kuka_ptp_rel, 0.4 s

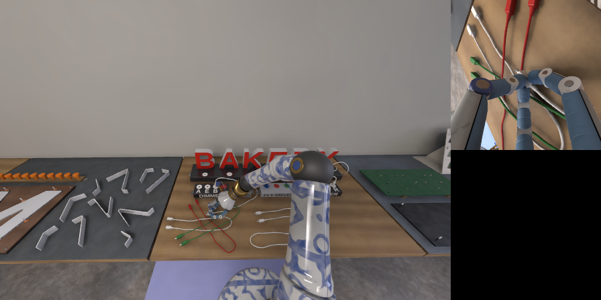R joints 21 44 33 112 35 39 56, 462 208 27, -11 67 -73, 13 -72 -68, 6, tips 0 -8 143, 12 4 145, -11 3 145. Torso joints 522. Base. Camera 28 149 715, 82 -2 -58, -2 -100 0

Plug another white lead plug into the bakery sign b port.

PTP_REL {A1 0.31, A2 -4.97, A3 0.41, A4 0.16, A5 0.39, A6 3.83, A7 2.68}
GRIP(0.0)
